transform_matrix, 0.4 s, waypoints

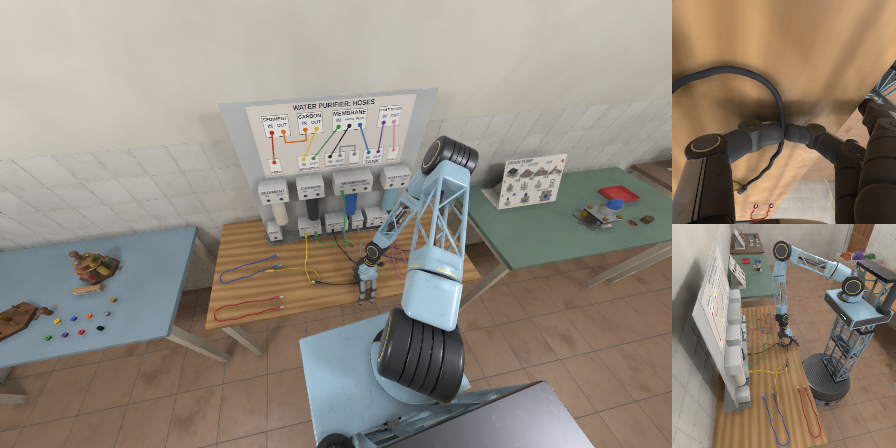R 468 -67 808, -10 28 -96, -99 -8 8, 0, tips 0 -12 157, 30 97 175, 0 9 159, -30 95 176. Base. Head -16 50. Camera 14 182 1893, 62 -18 -77, -28 -96 0
matrix: 0.054 -0.994 -0.098 0.468 -0.957 -0.080 0.278 -0.067 -0.284 0.079 -0.955 0.808; gripper: 0.000; thumb: 0.000 -0.012 0.157; index: 0.030 0.097 0.175; middle: 0.000 0.009 0.159; ring: -0.030 0.095 0.176
base: 0.000 0.000 0.000
head: -0.279 0.873

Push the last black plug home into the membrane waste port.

matrix: 0.218 -0.966 -0.137 0.459 -0.935 -0.247 0.255 -0.084 -0.280 0.072 -0.957 0.810; thumb: 0.000 0.004 0.146; index: 0.030 0.095 0.176; middle: 0.000 -0.018 0.141
